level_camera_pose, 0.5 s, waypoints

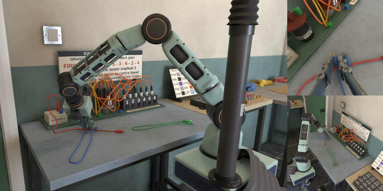R -243 363 930, 5 78 63, 100 0 -9, 18. Base. Camera 387, 0 23 97, 100 -2 0
R439591483505578563600500491018 B500500500

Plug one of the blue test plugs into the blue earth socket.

R439591483505578562600500491000
